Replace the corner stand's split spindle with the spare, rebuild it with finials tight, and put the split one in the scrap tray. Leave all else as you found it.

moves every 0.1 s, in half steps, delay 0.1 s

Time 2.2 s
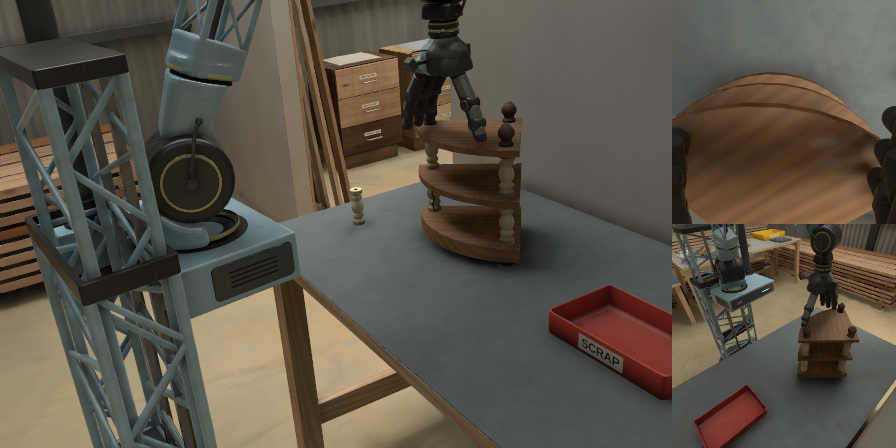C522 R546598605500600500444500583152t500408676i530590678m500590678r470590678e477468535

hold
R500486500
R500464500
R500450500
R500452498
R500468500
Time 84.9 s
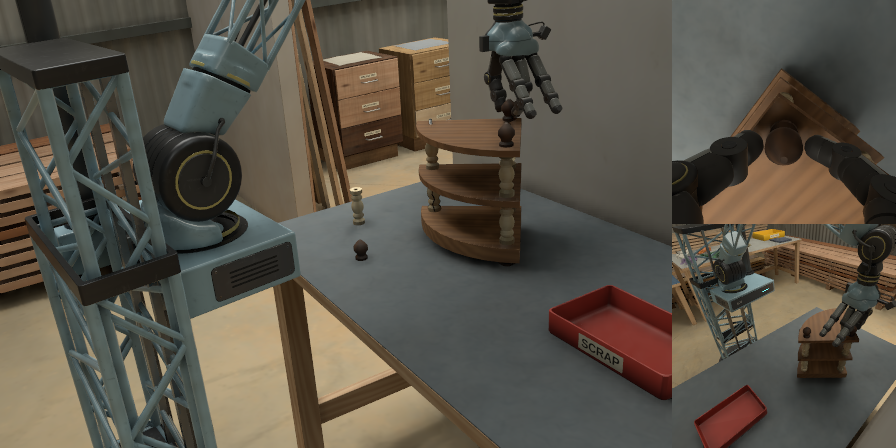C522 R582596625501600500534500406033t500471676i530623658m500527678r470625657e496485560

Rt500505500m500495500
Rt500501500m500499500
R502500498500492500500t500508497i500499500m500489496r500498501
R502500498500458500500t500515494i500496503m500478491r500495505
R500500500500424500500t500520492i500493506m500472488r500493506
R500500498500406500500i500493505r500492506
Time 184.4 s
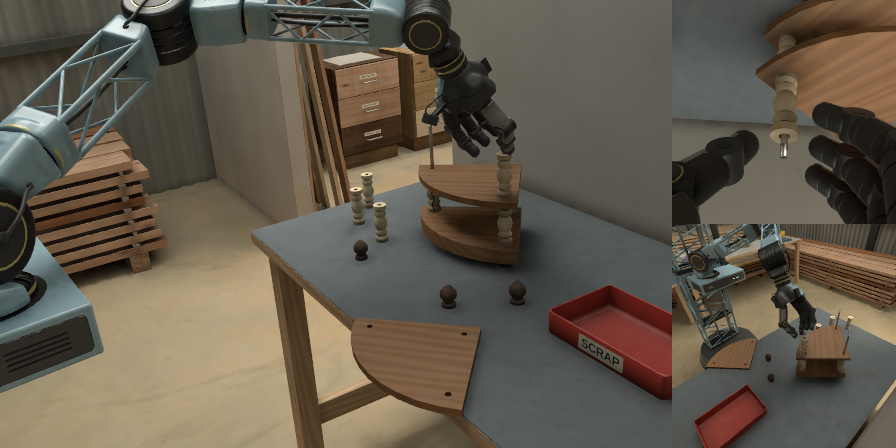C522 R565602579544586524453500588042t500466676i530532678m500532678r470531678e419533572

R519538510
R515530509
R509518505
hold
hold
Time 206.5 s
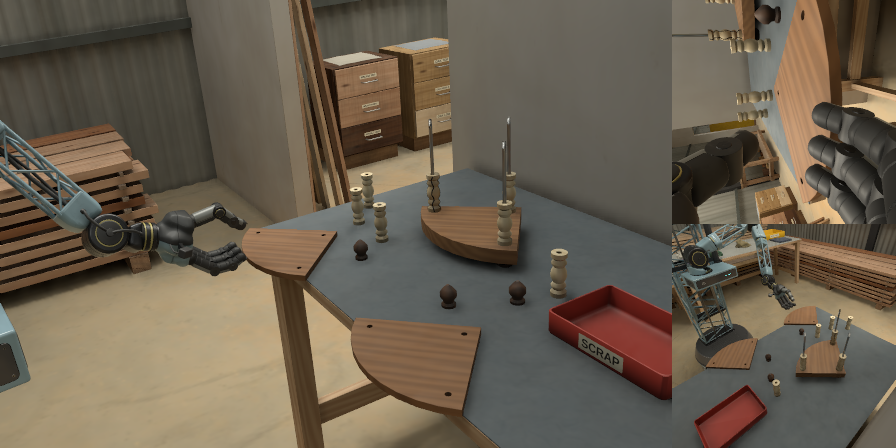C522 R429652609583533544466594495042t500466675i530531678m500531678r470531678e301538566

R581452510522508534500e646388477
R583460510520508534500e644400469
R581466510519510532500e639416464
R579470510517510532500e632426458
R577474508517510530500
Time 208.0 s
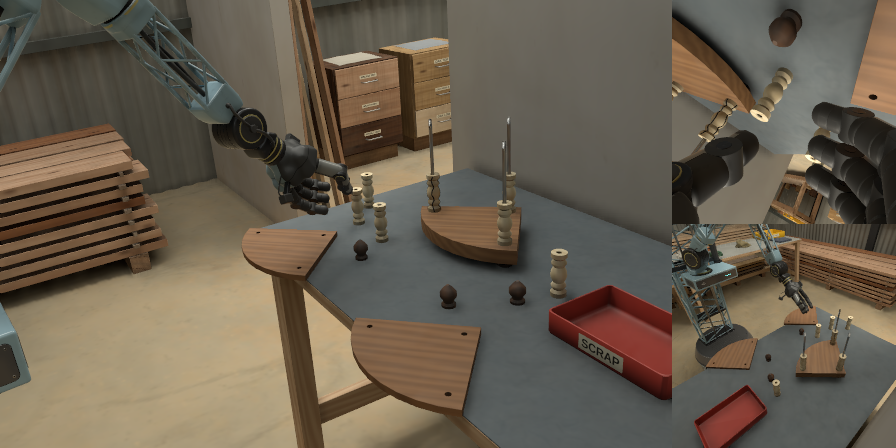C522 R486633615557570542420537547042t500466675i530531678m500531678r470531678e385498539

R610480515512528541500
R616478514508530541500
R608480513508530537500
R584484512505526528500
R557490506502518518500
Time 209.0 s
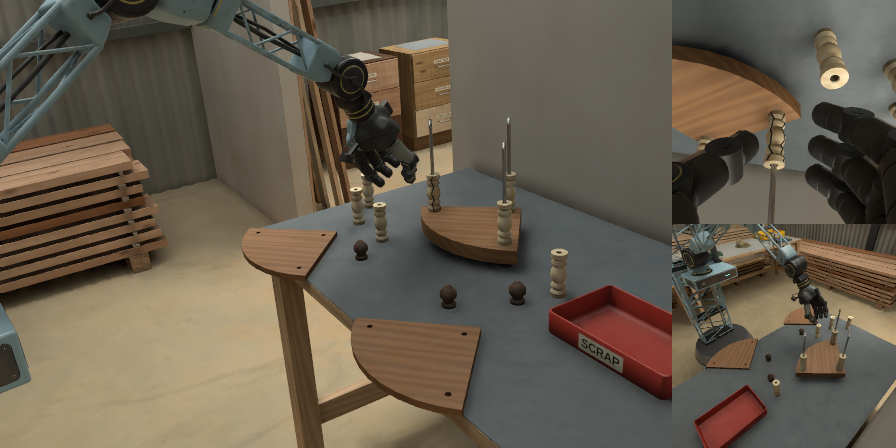C522 R520626619536587534433499574042t500466675i530531678m500531678r470531678e413512533

R500500500 B505500500
B518500500
B534500500
B544500500
B544500500
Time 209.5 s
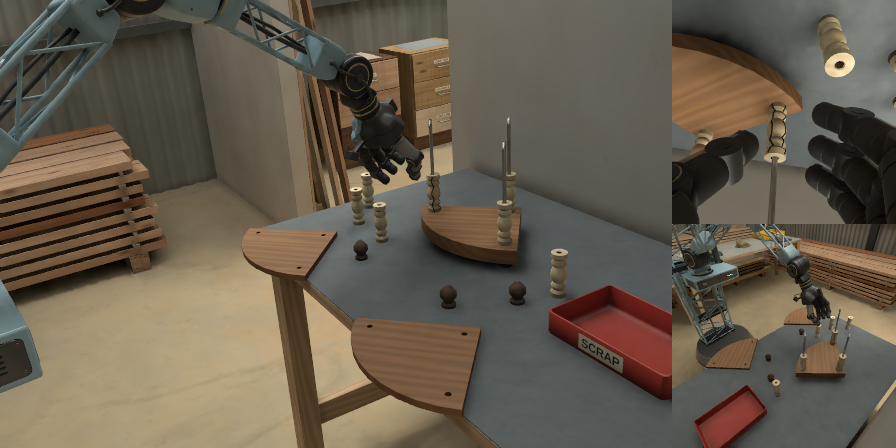C522 R525626622537586534433499574042t500466675i530531678m500531678r470531678e419512537

B533500500
B517500500
hold
hold
hold
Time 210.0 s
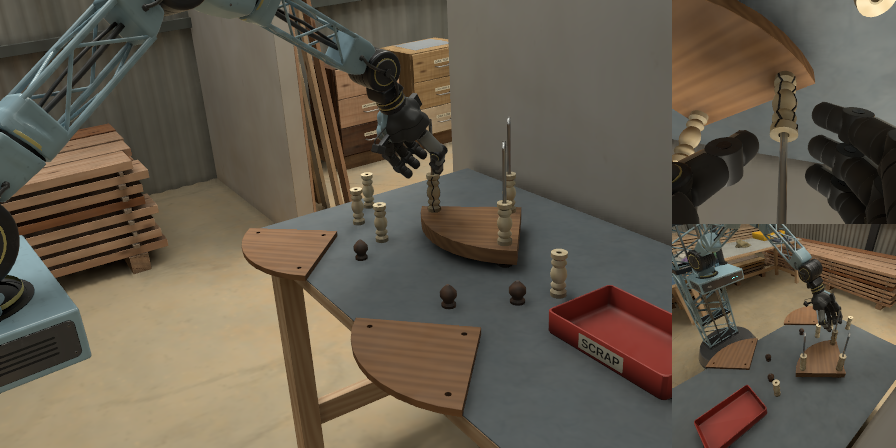C522 R536626630537587534433499574042t500466675i530531678m500531678r470531678e430512545

hold
hold
hold
R506512503
R511524509
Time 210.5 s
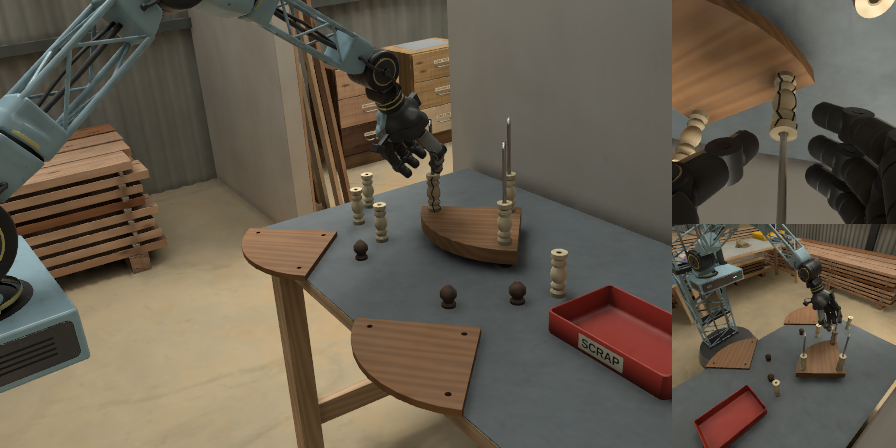C522 R536626630537586534433499574042t500466675i530531678m500531678r470531678e430512545

R515538513
R518540516
R515534513
R511526509
R504512504
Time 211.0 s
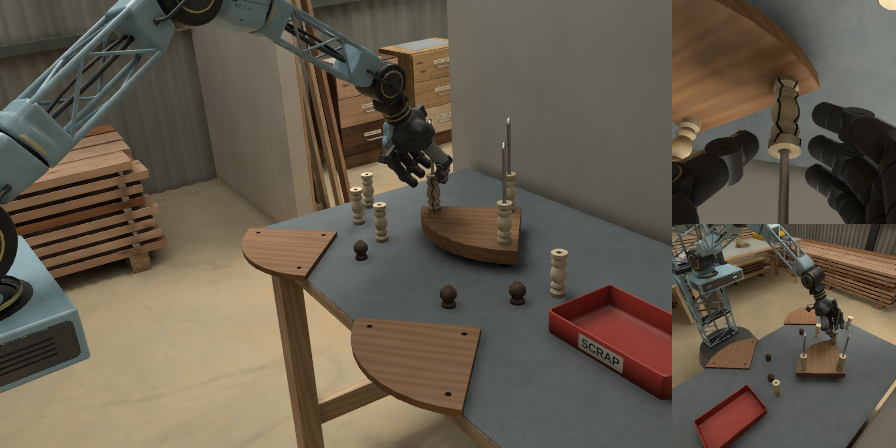C522 R540634633536587534433499574042t500466675i530531678m500531678r470531678e434520548

R502504502
hold
Rt500501500i500498500m500498500r500499500
Rt500504500i500495500m500494500r500495500
Rt500508500i500491500m500491500r500492500
Rt500510500i500489500m500489500r500490500
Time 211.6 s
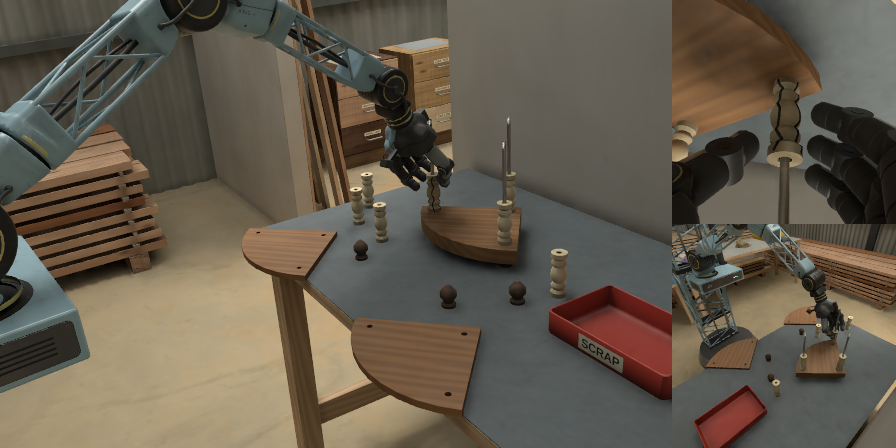C522 R540636634537587534433499574039t500467675i530530678m500529678r470530678e435521548

Rt500511500i500489500m500495500r500489500
Rt500506501i500495500m500499500r500496501
Rt500498500i500496500m500500499r500495500
Rt500501499i500500499m500495498r500500499
Rt500504498i500498499m500493498r500499499
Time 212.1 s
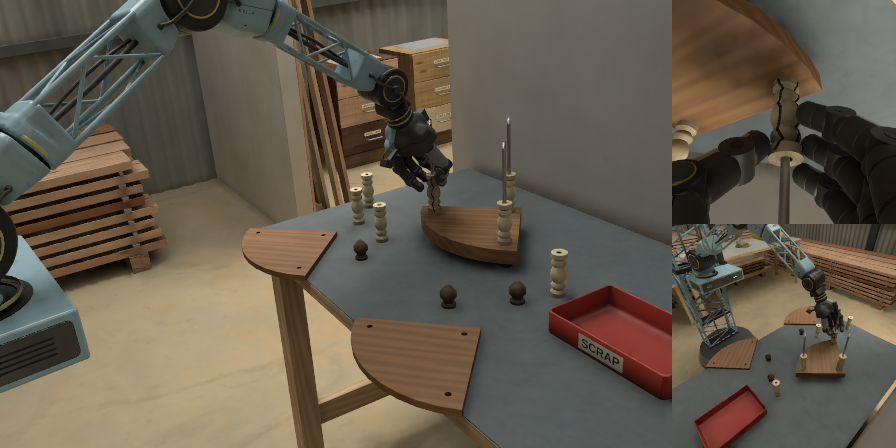C522 R540636634537586534433499574026t500476676i530518678m500525679r470519678e435521548

Rt500509497i500497499m500493498r500499499
hold
hold
R500478500t500506498m500492498
R500454500r500499500
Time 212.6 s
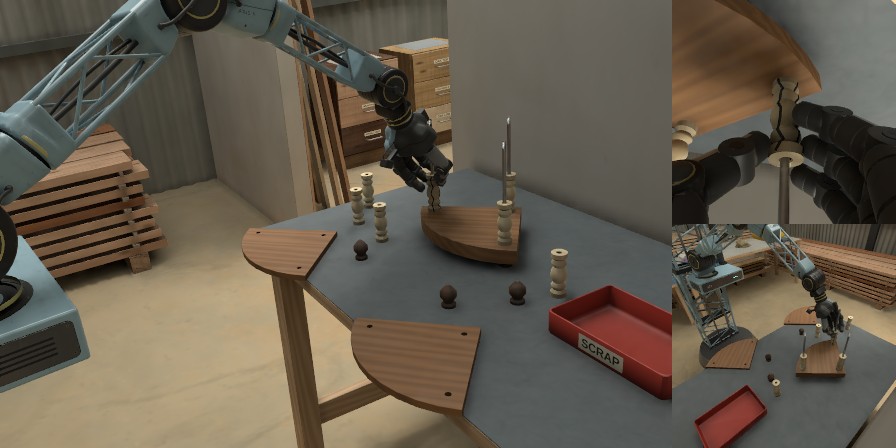C522 R540636634537587534433499574024t500477675i530515677m500524678r470518677e435521548

R500426500m500491498
R500412500
R500398500e473460489
R500392498
R500392500
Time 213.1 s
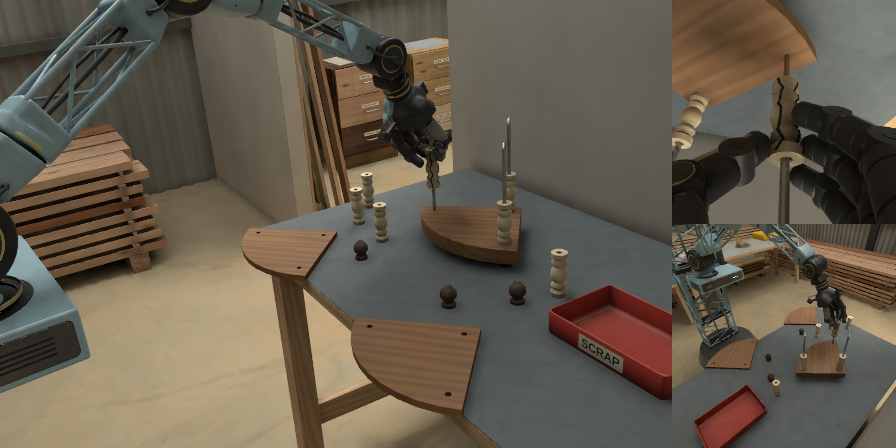C522 R540618634537586534433499574024t500477675i530515677m500524679r470517677e431513545

R500394500
R500394500
R500392500
R502400498
R502408498
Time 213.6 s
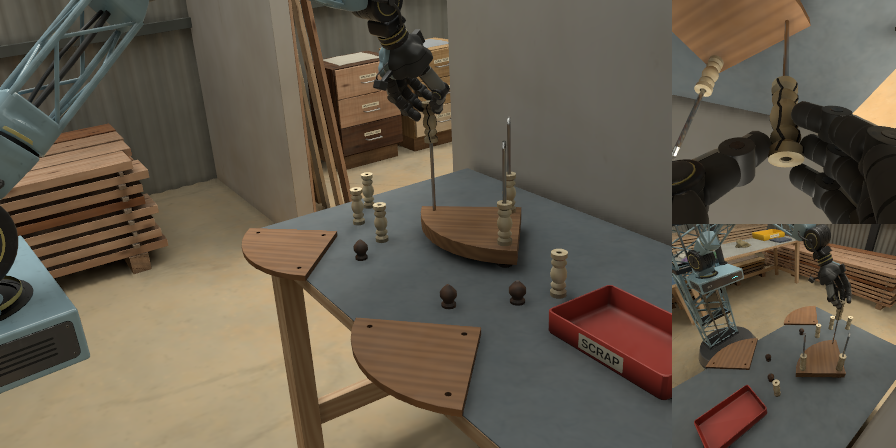C522 R540591633537586534433499574024t500477675i530515677m500524679r470517677e426505541

R500430500
R500452500
R500476502
hold
hold
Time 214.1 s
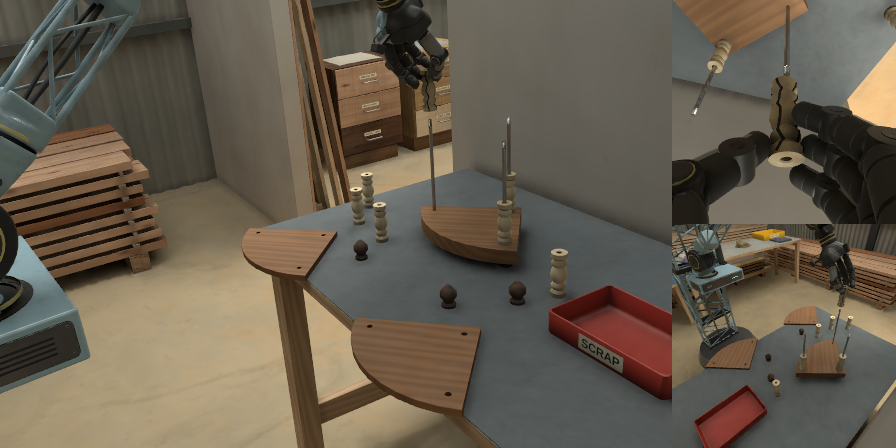C522 R540576633537587534433499574024t500477675i530515677m500524679r470517677e425502539

hold
R504506478498512502500e489498509
R509514453495526507500
R512524424491542513500
R517530406490552517500
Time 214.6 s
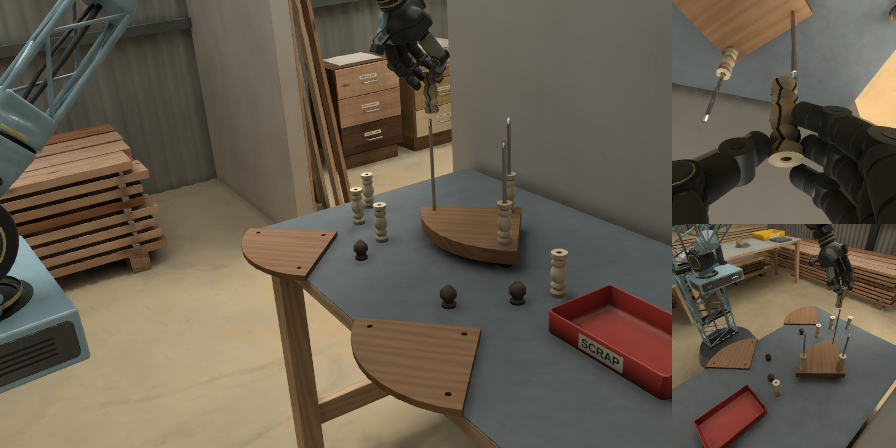C522 R541577629538588530439499579024t500477675i530515677m500524679r470517677e423502540

R521534393488560521500
R523534391490562523500
R527536391492562523500
R529538389494562523500
R531538390498562524500
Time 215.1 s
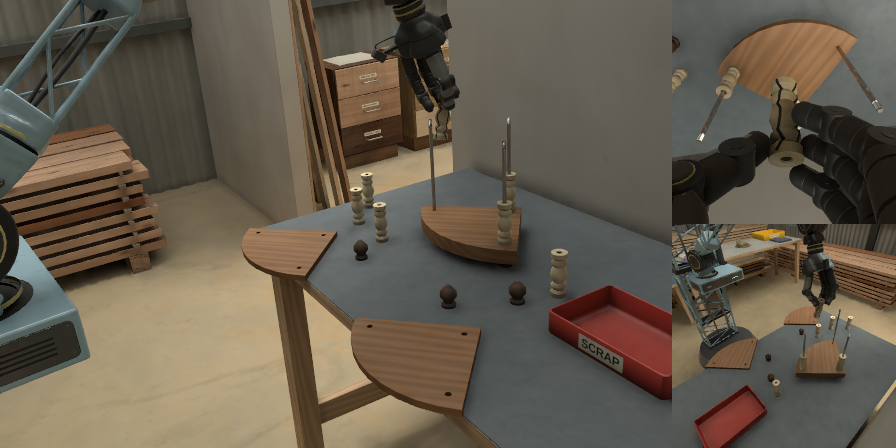C522 R546585603530595506484498599024t500477675i530515677m500524679r470517677e426505542

R531540392500562524500e553538487
R535540390502560524500e558538480
R535542394504560524500e563540471
R539542393508560523500e568538459
R543546393512560521500e570538453
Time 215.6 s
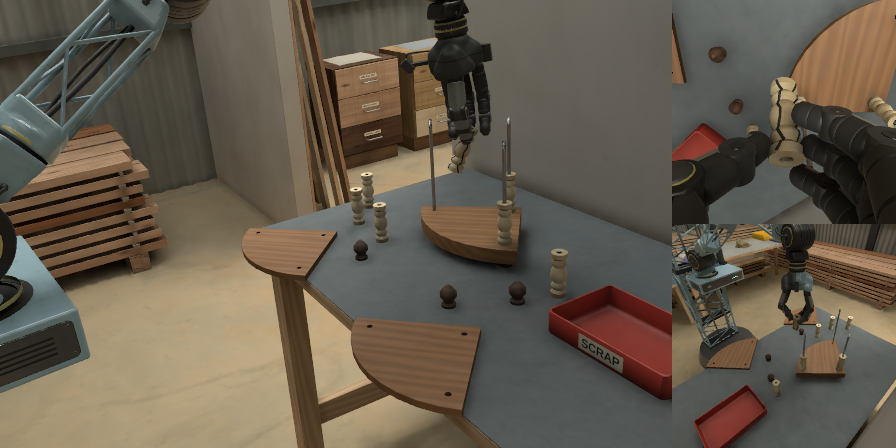C522 R553595576510599497536499593024t500477675i530515677m500524679r470517677e439513537

R546544395514560519500
R546546397516560518500
R548546397516560516500
R550550396518560514500
R552548400519560512500
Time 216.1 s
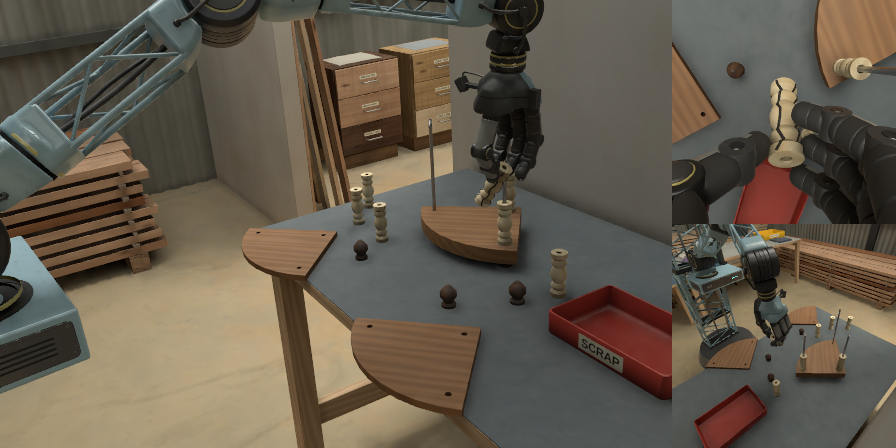C522 R564607550494599508579500562024t500477675i530515677m500524679r470517677e455522523

R552550402521560510500
R557552404523558506500e542524435
R557552406522558504500
R559552410522558502500
R559554410522558500500
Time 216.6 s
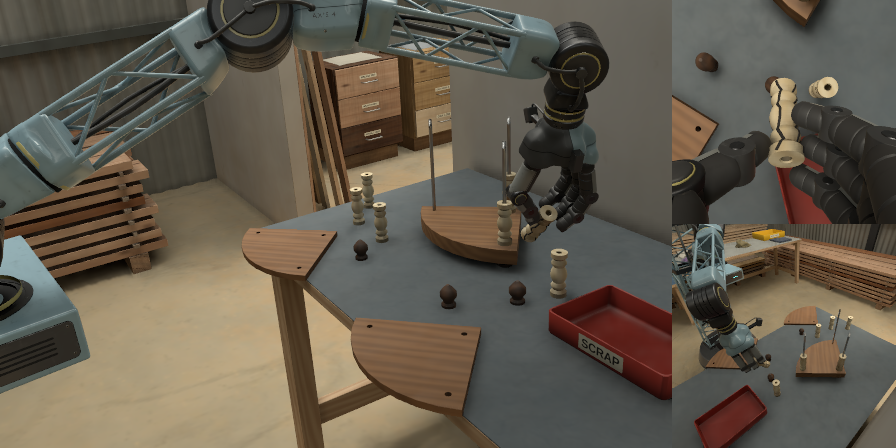C522 R577620526496596529599500515024t500477675i530515677m500524679r470517677e467530506

R559556410522558496500
R557554412521558494500
R556554416521556492500
R552550422519552492500e514514460
R542538439513540493500
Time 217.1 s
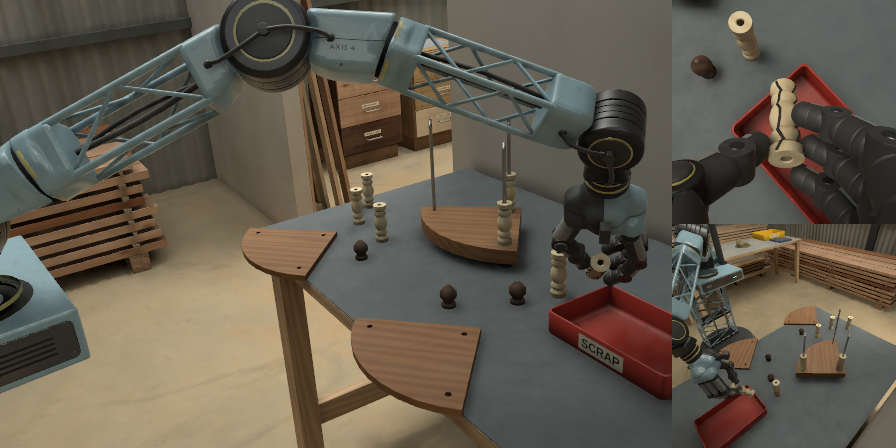C522 R593633504516588544594501465024t500477675i530515677m500524679r470517677e474534490

R528526459507528493500t500505499m500490497r500499500
R514512480503516494500
hold
hold
hold
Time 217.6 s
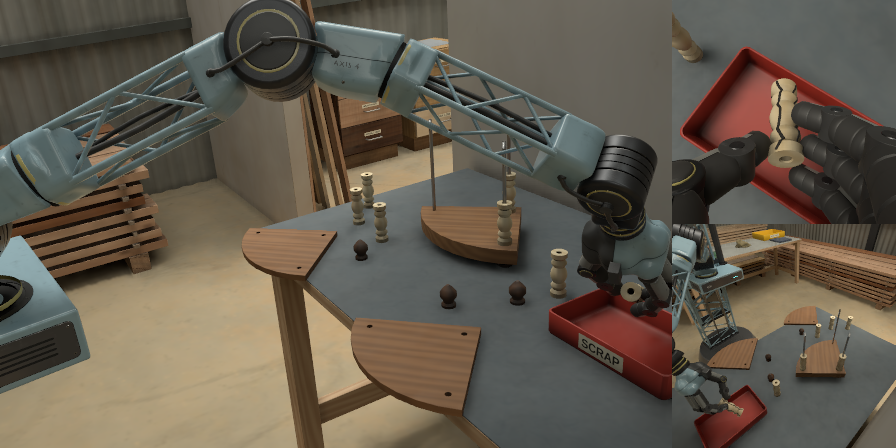C522 R599639494530584546584500445024t500477676i530515677m500524679r470516677e475536486

hold
R503520494500498500500
R507544489
R507564487
R503562494
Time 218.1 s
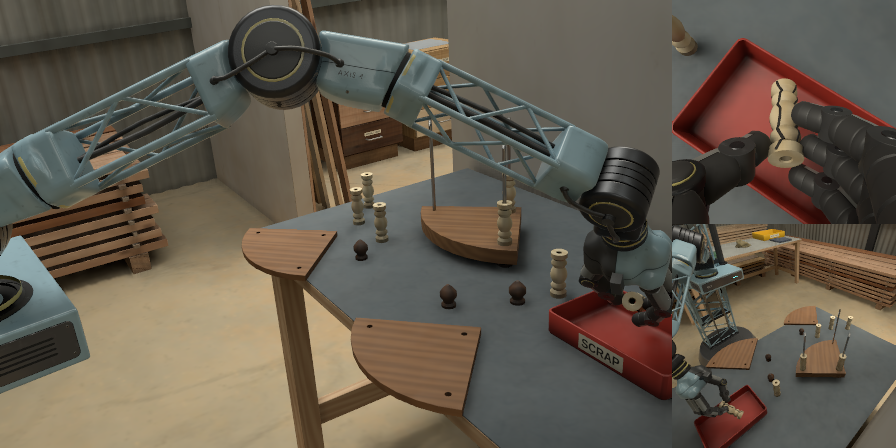C522 R600645493529584546584500446024t500477676i530515677m500524679r470516677e476539485

R500548498
R500534500t500505499i500499500m500492498
R500516502t500502500i500499500m500497500
Rt500499500i500501500m500501500
R500500500r500501500
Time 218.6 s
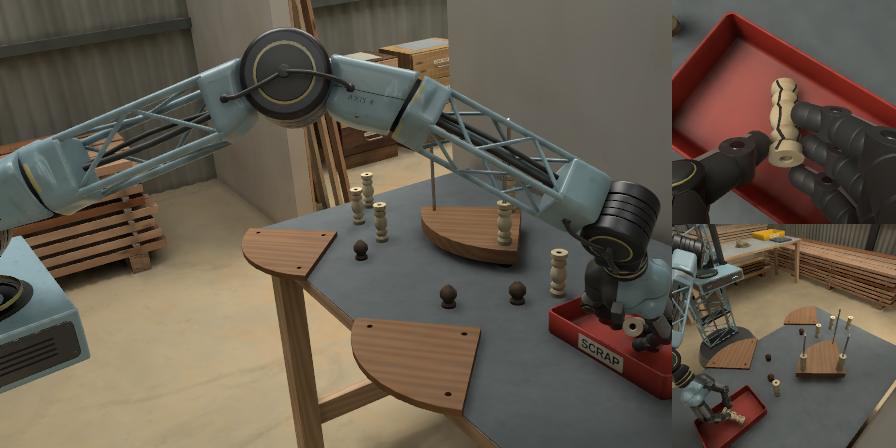C522 R601654493529584546584500446024t500477676i530514677m500524679r470516677e479545483

Ri500502500m500501499r500502500
Rt500499500i500502500
Rt500496500i500504500m500503500r500504500
Rt500493500i500510501m500505500r500509501
Rt500493500i500512501r500511501
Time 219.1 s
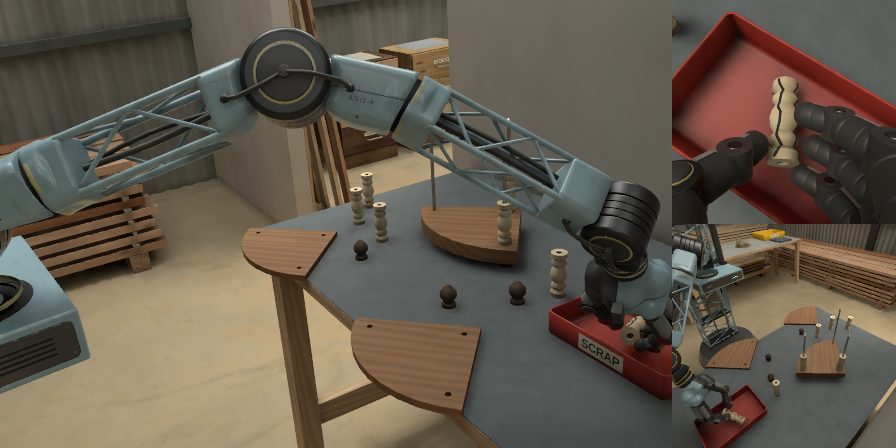C522 R601654493529584546584500446030t500474676i530518677m500527679r470519677e479545483

Rm500502499
Rt500498500i500506500
hold
Rr500501500
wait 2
R500474500
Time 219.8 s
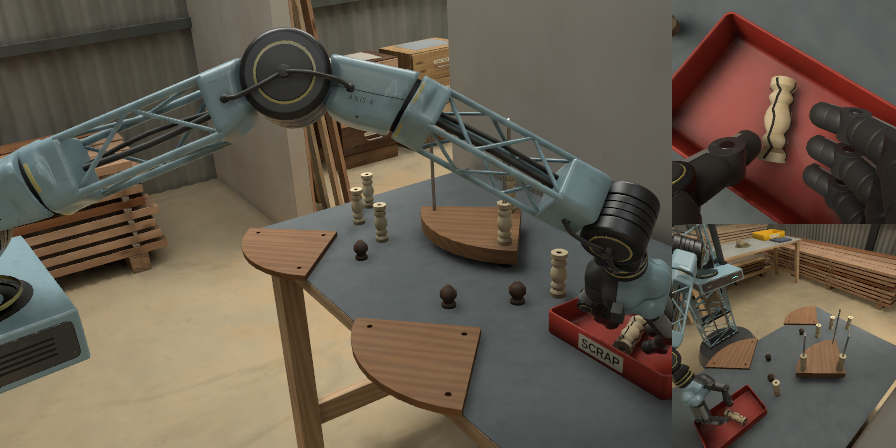C522 R601654493529584546584500446038t500468676i530529678m500530678r470529678e479545483

R498446502500498500500t500498500i500502500m500501500r500502500
R493414511498492502500m500502500e485462514
R483410526494484503500r500502500
R464434558481470496500
R442468584469460489500
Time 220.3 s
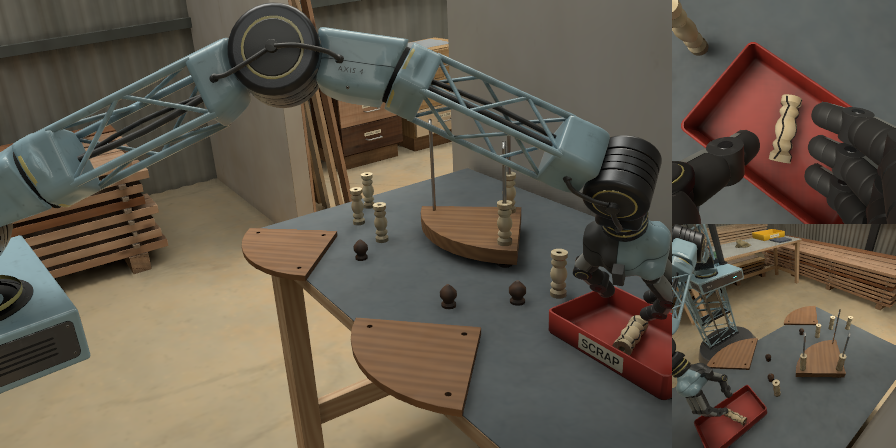C522 R598638496526585545588499452041t500467676i530531678m500531678r470531678e476538485

R430492606462452486500
R429498608462450486500
R430498604464446486500e444458598
R430498604466444485500e441464594
R428500606469442487500e440466584
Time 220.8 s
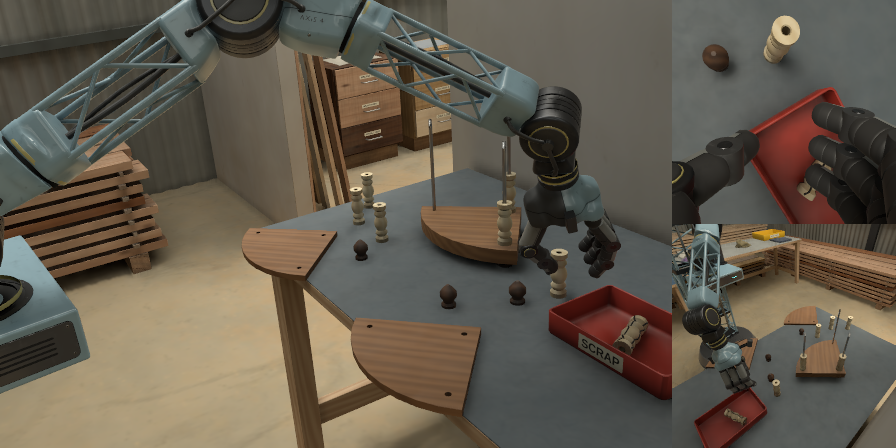C522 R582636521522593528598478496042t500467676i530531678m500532678r470531678e464524507

R428500604471442487500e440468579
R430498602472442485500
R428500602472440485500
R428498602475438487500
R428498602479438488500
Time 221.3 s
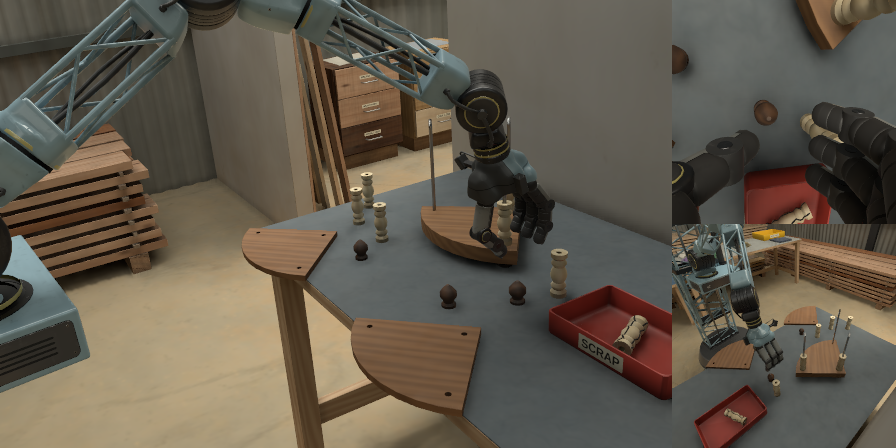C522 R564636546524596516582472550042t500467676i530531678m500532678r470531678e449515526

R430498602483438488500
R430500600487438487500e454474525
R430500598495438488500e465472510
R430500598499438490500
R432498597503440490500
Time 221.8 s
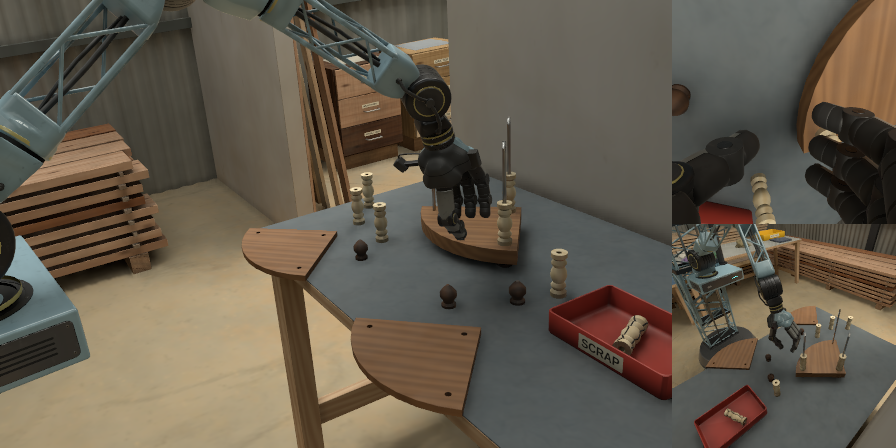C522 R548636569526595517545473585042t500467676i530531678m500532678r470531678e437508533

R430500598505442489500
R430500598503444488500
R432498597501444486500
R430498602496444482500
R430498600490446479500e467496531
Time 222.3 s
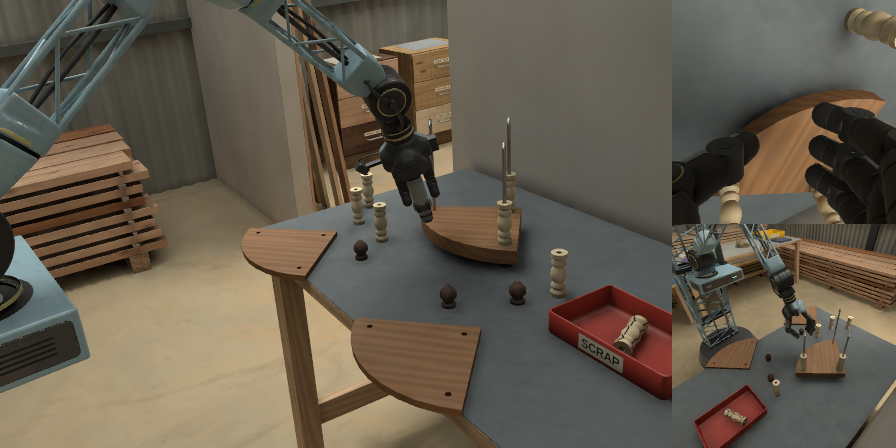C522 R529636597524592531489471595042t500467676i530531678m500532678r470531678e434502530

R428498600487448475500e453500549
R428500602485450473500
R430500600485452473500
R428500600487454475500
R430498600492458479500
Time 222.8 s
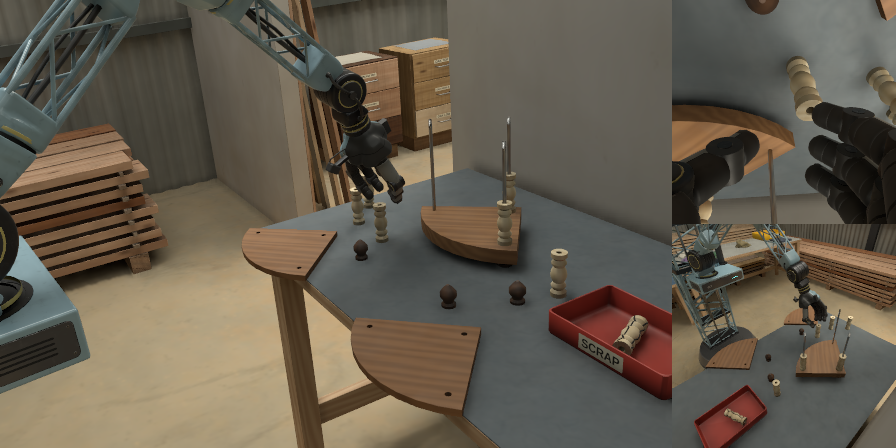C522 R513636620529590532448487584042t500467676i530531678m500532678r470531678e423502541

R432498597496464484500
R433500593501468488500
R436502587503472492500e482512524
R451500569503480494500
R465498550502486496500
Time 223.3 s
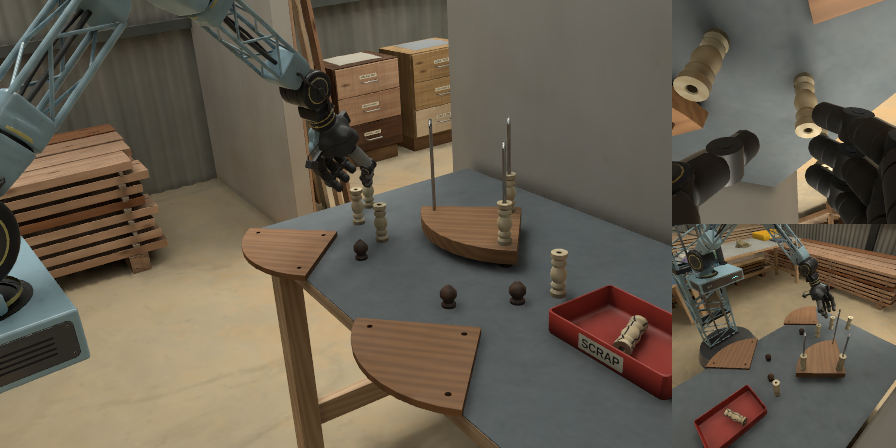C522 R495636646530587539422499563042t500467676i530531678m500532678r470532678e415505550

R480500524502492498500
hold
R502500500
R502498500500500500500
hold
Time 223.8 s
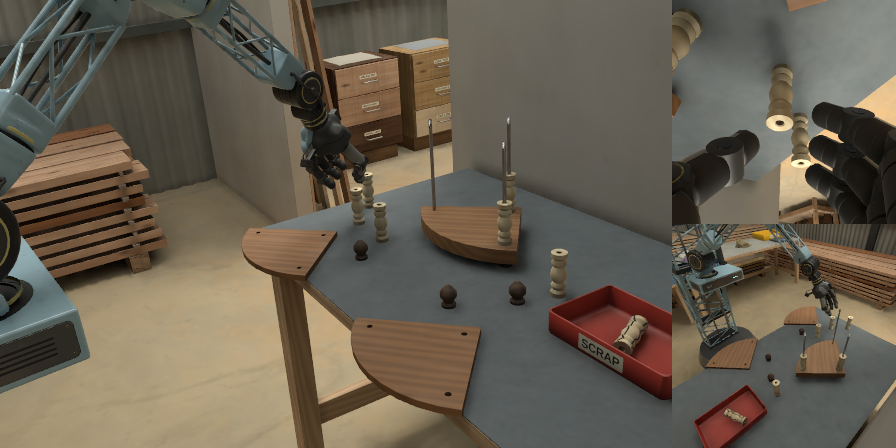C522 R492636651529586541419499559042t500467676i530531678m500532678r470532678e413506552

hold
R506516499
R510534501
R515550507
R515550513
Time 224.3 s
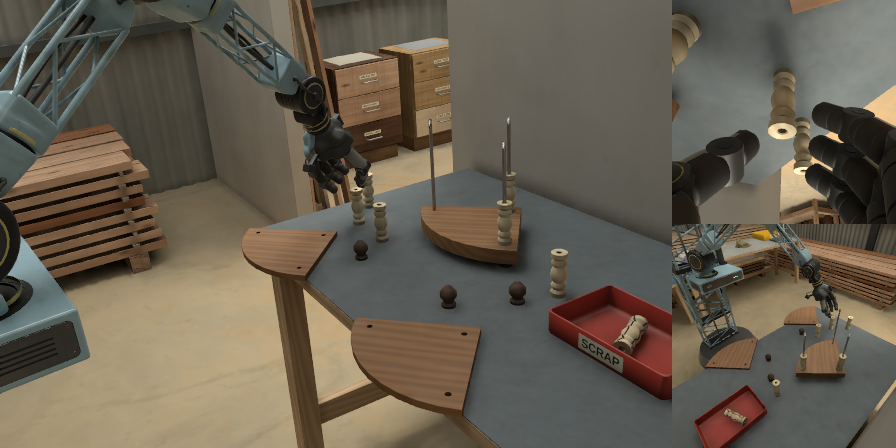C522 R493640651529587541419500559042t500467676i530531678m500532678r470532678e415508553

R514544515
R511534513
R507516507
R502504502
hold
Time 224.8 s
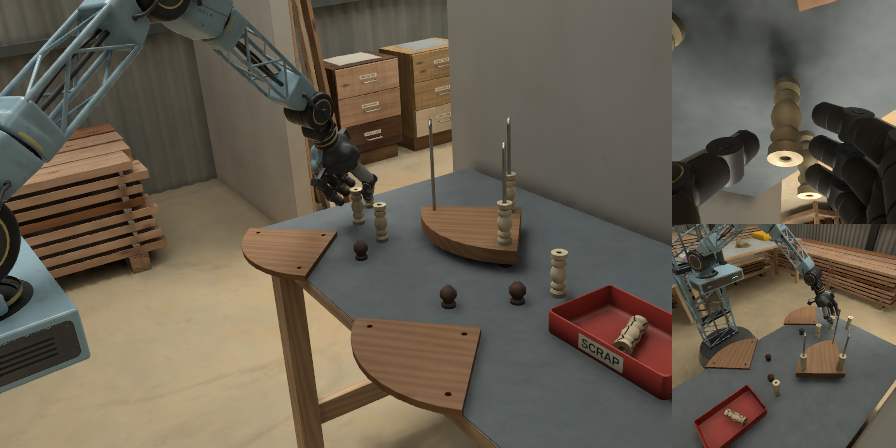C522 R496648654529586541419500559042t500467676i530531678m500532678r470532678e419516557

Rt500502500i500499500m500498500r500498500
Rt500506500i500495500m500495500r500494500
Rt500509500i500492500m500491500r500491500
Rt500511500i500489500m500489500r500489500
Rt500507500i500493500m500493500r500497500
Rt500504499i500499500m500499500r500498500
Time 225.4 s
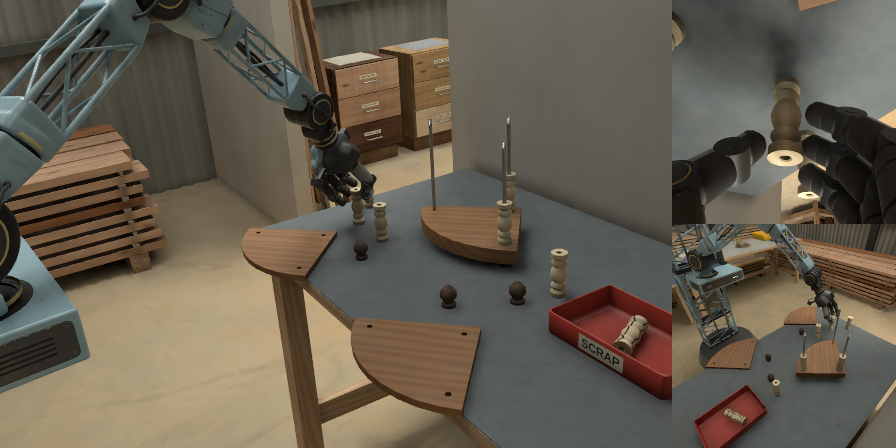C522 R496648654530586541419500559027t500474676i530524678m500524678r470523678e419516557

Rt500505498i500500499m500497498r500499499
Rt500507497i500499499m500496498r500497499
Rt500505498m500495498
Rt500506498i500497500m500493498r500496499
Rm500492498
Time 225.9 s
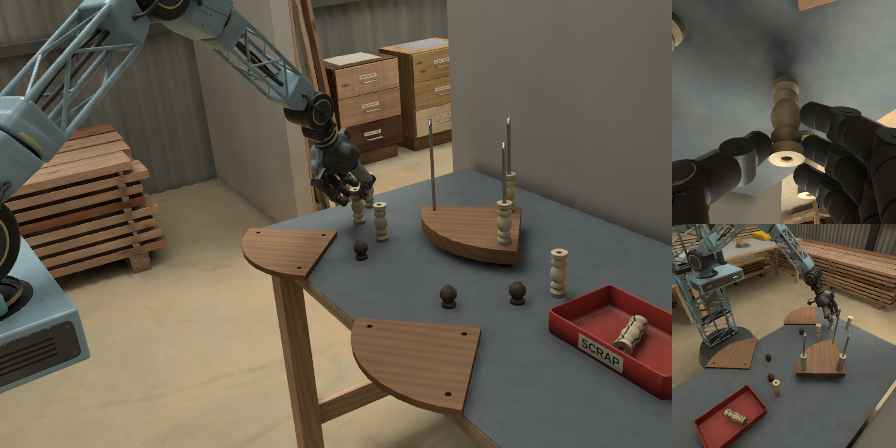C522 R496648654530586541419500559024t500478675i530521677m500525678r470520678e419516557

hold
hold
R500474500
R502448498
R513414493502502500500
R529402487500504500500e485456471
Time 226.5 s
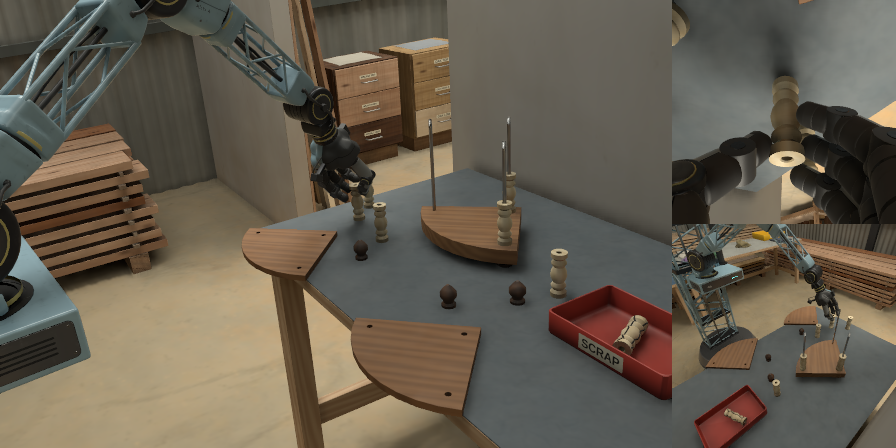C522 R496644654530586541419500559024t500478675i530519677m500525678r470517677e418513555

R546394481500506500500e491458469
R554396476500506502500e497464468
R561398472500508502500
R561398472500508502500
R560398474500508502500
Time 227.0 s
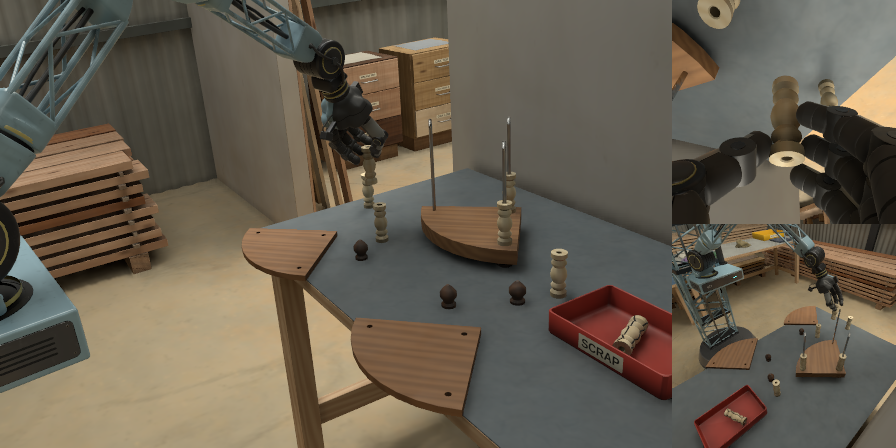C522 R507618649531586540422499563024t500478675i530519677m500525678r470517677e416503547

R562398474502508502500
R561398472502508502500
R559400472500508500500
R562398474500508500500
R566404473502508500500
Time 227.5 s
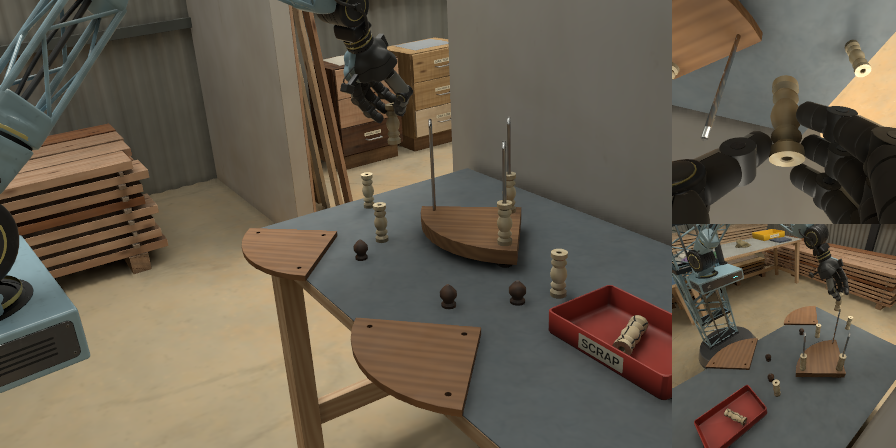C522 R522593642533586539427497568024t500478675i530519677m500525678r470517677e419498540

R573416468502510502500e525508489
R573432466502510502500
R558466474
R537496484500504500500
R517510492t500505499m500491498
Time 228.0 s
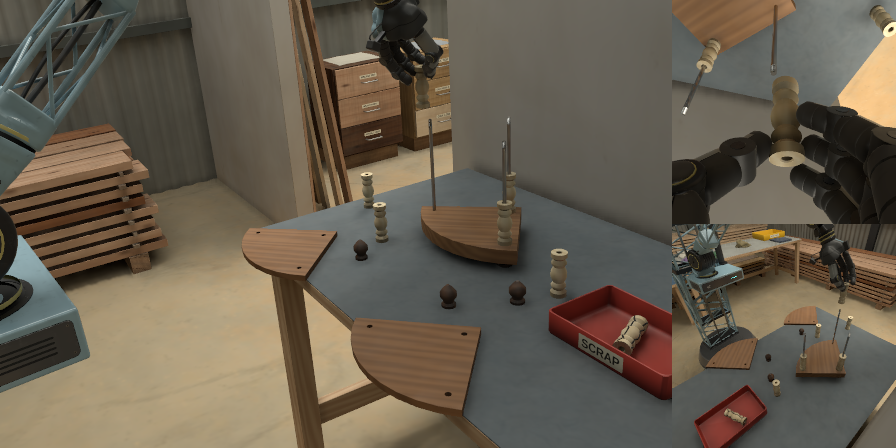C522 R538574634534586537432496573024t500478675i530518677m500525678r470517677e425500537

hold
hold
hold
hold
R498502500
R500506498
